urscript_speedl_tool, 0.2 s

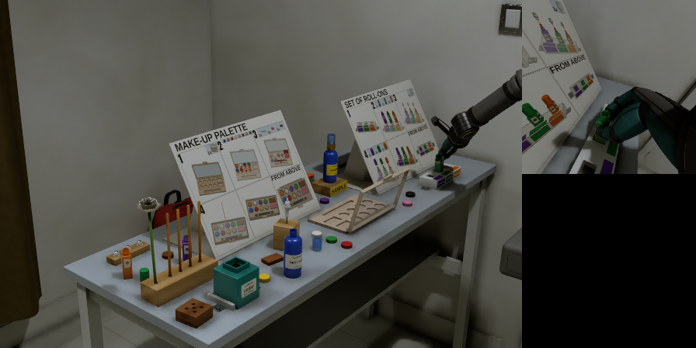R 564 659 1974, -42 82 39, 68 0 73, 16, tips 12 24 104, 17 52 105, 4 54 105. Base. Camera 739, 0 34 94, 100 0 0

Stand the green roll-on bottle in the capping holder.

speedl(in_tool([-0.032, 0.001, 0.045, 0.00, 0.00, 0.00]), a=5)
rq_move(250)
set_thumb([0.000, 0.000, 0.000])
set_index([0.000, 0.000, 0.000])
set_middle([0.000, 0.000, 0.000])
set_base([0.000, 0.000, 0.00])
